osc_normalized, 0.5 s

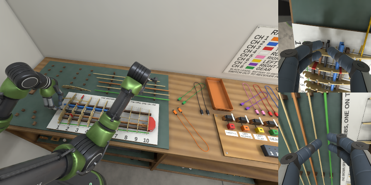R 667 -345 101, 14 3 -99, -97 -19 -14, 9, tips 0 -14 146, 12 12 147, -12 13 147. L 423 19 87, -20 -4 -98, 96 19 -20, 9, tips 0 14 146, 12 -12 146, -12 -13 147. Base. Camera 225 -468 650, 59 17 -79, 33 -94 4

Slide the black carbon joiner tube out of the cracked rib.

[0.000, 0.000, 0.000, 0.000, 0.000, 0.000, 0.85, 0.000, 0.000, 0.000, 0.000, 0.000, 0.000, 0.000, 0.000, 0.000, 0.002, -0.002, -0.119, 0.000, 0.000, 0.000, 0.86, 0.000, 0.000, 0.000, 0.000, 0.000, 0.000, 0.000, 0.000, 0.000, 0.000, 0.000, 0.000]
